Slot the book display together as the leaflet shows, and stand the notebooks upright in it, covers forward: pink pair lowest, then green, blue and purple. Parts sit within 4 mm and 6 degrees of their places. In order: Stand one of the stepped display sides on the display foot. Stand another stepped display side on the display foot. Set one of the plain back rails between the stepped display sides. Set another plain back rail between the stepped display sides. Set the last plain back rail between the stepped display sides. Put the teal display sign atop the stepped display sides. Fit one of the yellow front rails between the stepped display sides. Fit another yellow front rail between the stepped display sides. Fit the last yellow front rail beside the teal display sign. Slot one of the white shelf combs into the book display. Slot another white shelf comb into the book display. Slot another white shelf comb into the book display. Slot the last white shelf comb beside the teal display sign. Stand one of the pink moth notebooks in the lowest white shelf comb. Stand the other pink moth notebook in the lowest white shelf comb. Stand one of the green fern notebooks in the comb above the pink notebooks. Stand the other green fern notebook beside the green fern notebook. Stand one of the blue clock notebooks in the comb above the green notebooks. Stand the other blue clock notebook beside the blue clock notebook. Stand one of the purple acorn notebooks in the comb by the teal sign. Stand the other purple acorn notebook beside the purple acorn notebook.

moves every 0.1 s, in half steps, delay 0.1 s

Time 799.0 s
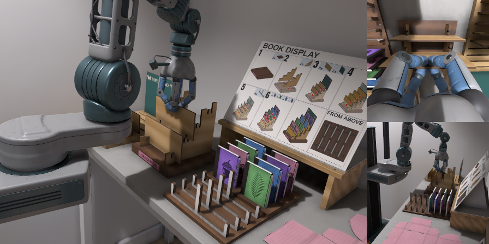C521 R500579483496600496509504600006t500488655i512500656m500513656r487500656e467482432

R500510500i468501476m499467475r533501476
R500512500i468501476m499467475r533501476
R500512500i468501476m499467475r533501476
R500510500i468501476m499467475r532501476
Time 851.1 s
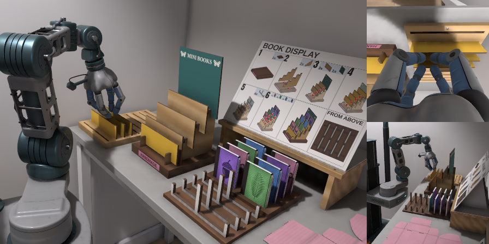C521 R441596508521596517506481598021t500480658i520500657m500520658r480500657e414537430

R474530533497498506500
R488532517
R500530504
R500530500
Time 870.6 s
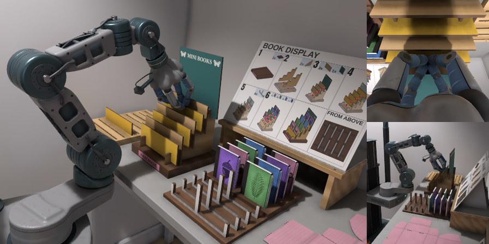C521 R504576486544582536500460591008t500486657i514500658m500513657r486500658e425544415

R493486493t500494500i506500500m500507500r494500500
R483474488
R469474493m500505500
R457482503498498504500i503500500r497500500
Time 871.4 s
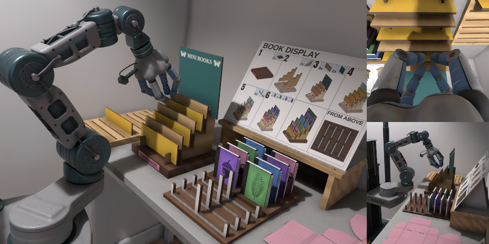C521 R490571488541584535500461592020t500480657i520500658m500520657r480500658e416544419

R415530555493500513500
R423540564492498515500
R432548569490498515500
R438552572488498515500
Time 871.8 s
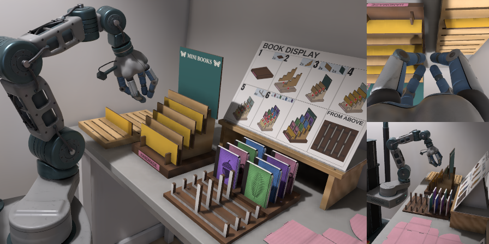C521 R469578501531590529504468595020t500480657i520500658m500520657r480500658e409538428

R438554572488498515500
R440554570489498513500
R442552568489498511500
R447552565489498509500
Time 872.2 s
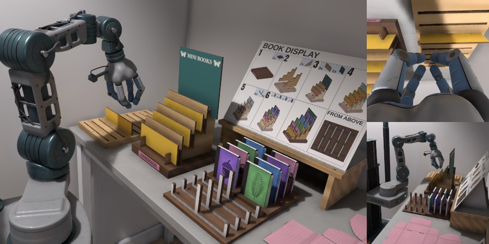C521 R458588514523595522506476597020t500480657i520500658m500520657r480500658e412535437

R456548553491498509500
R465542540493498507500
R481538524
R493536509
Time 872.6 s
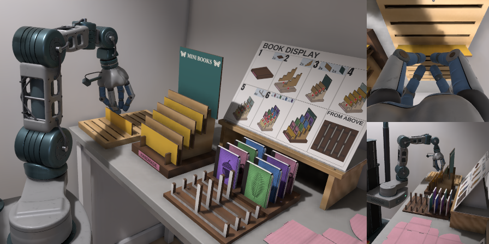C521 R448599525518597514506485599020t500480657i520500658m500520657r480500658e414535448

R498532500
R500528500
R500516500
hold
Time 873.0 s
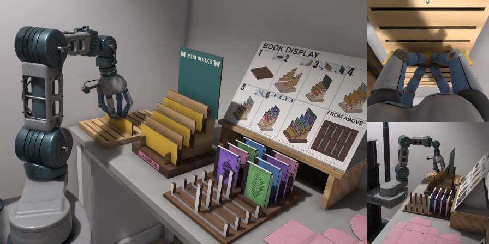C521 R446606526517597514506485599020t500480657i520500658m500520657r480500658e414535449

R500500498
hold
Rt500505500i494500500m500495500r505500500
hold
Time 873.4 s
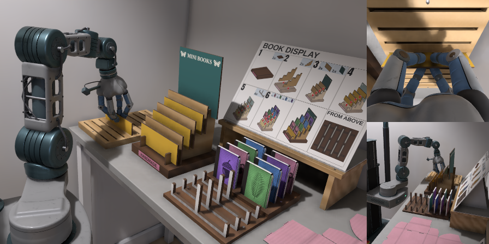C521 R446607526517597515506484599020t500480657i520500658m500520657r480500658e414535449

Rt500505500i494500500m500495500r505500500
Rt500505500i494500500r506500500
Rt500505497i492500496m500492496r508500496
Rt500514491i478500486m500478486r522500486
Rt500521485i467500475m500466475r533500475
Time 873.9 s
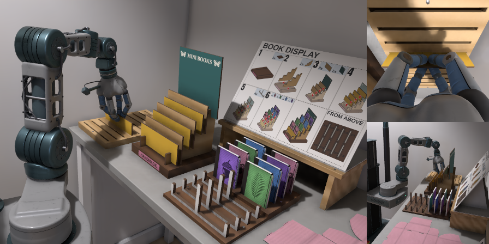C521 R446607526517597515506484599011t500486658i514500659m500516658r485500659e414535449

Rt500522485i465500473m500465474r535500473
R502496500i467500474r534500474
R502480500t500520487r533500475
R502460500
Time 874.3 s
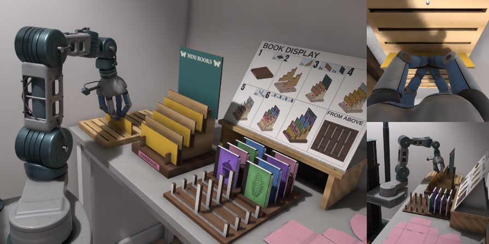C521 R446606526517598514506485599006t500488655i512500656m500513656r487500656e415535449

R506446497504500500500i467500475
R515438492508500501500
R526424481514500502500
R535412474516500502500
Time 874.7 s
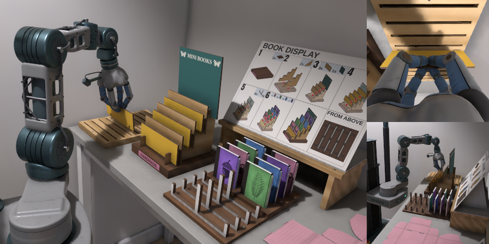C521 R448596525516597517506482598005t500488655i512500656m500513656r487500656e415535447

R542404468516500504500
R544406467514500504500
R549410461510502503500
R553414460506502501500
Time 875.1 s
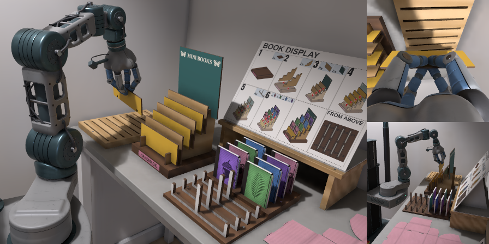C521 R456577519514595528506471595005t500488655i512500656m500513656r487500656e419535438

R561422460504502496500e543500495
R567428461503500494500e540500500
R577436458503502490500
R583448461503502488500
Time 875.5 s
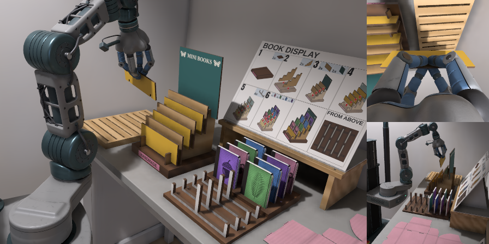C521 R469560511517593531507467594005t500488655i512500656m500513656r487500656e427536437

R591464460502502486500
R595478458499502488500
R595496458497502490500
R593510458495502491500
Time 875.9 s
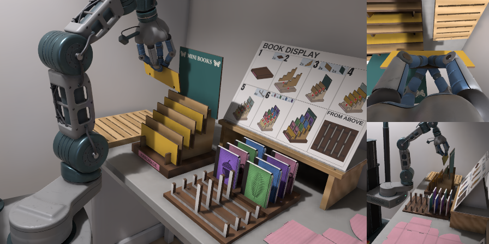C521 R488551502525591532505465594005t500488655i512500656m500513656r487500656e435535437

R583520461495502491500
R570522467495502493500
R555524474494502495500
R544526483494502497500
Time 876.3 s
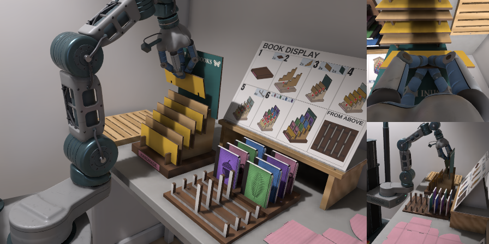C521 R507555494531591528504469595005t500488655i512500656m500513656r487500656e442535435

R527526491
R512522497
R504514500500500498500
Rt500519488i467501474r533501474
